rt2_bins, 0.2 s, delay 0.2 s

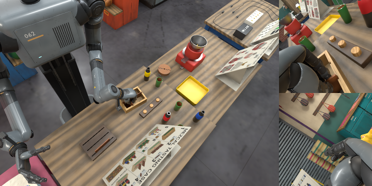R 459 -285 218, 60 79 14, 80 -60 1, 96, tips 17 -13 122, 29 106 123, 6 107 125, -18 107 121. L 384 226 57, 3 9 -100, -12 -99 -10, 0, tips 17 -38 123, 24 -55 125, 6 -54 124, -14 -42 56. Camera 748 -98 979, -35 38 -86, 63 78 8

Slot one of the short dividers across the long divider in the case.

0 128 128 128 128 128 128 0 128 128 128 128 128 128 128 128 128 128 128 128 128 128 128 128 128 128 228 128 132 128 129 124 128 128 124 128 128 129 130
